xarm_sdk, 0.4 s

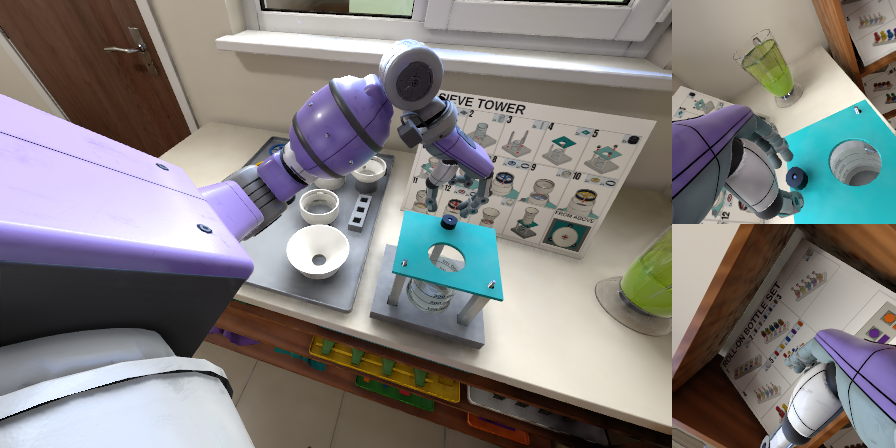R 264 -315 94, 98 21 0, 21 -98 0, 96, tips 15 -12 123, 21 106 124, 4 106 125, -13 107 122. L 510 190 194, 0 0 -100, -69 73 0, 36, tips 16 -21 124, 24 -72 125, 6 -73 125, -10 -40 66. Base. Head 50 46. Camera 149 61 499, 45 53 -72, 76 -65 0
right.set_servo_cartesian([264.2, -315.2, 93.6, -159.8, -89.9, -8.2])
right.set_gripper_position(850)
right.move_thumb(14.9, -12.1, 123.1)
right.move_index(21.1, 105.7, 124.2)
right.move_middle(4.0, 106.4, 125.3)
right.move_ring(-12.5, 106.7, 121.6)
left.set_servo_cartesian([510.0, 190.4, 194.2, -179.9, -0.2, -136.5])
left.set_gripper_position(317)
left.move_thumb(15.6, -21.4, 124.3)
left.move_index(24.0, -71.8, 125.1)
left.move_middle(6.1, -72.5, 125.3)
left.move_ring(-10.0, -40.0, 65.7)
base.move(0.0, 0.0, 0.0)
head.move(49.8, 46.3)

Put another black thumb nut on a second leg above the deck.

right.set_servo_cartesian([263.8, -314.7, 93.9, -185.3, -89.9, 17.4])
right.move_thumb(14.9, -12.0, 123.1)
right.move_index(21.1, 105.6, 124.2)
right.move_middle(3.9, 106.3, 125.3)
right.move_ring(-12.6, 106.7, 121.6)
left.set_servo_cartesian([445.2, 254.1, 193.2, -179.8, 0.0, -140.0])
left.set_gripper_position(316)
left.move_thumb(15.7, -21.1, 124.0)
left.move_index(24.1, -71.8, 125.1)
left.move_middle(6.0, -71.8, 125.3)
left.move_ring(-10.0, -40.3, 65.5)
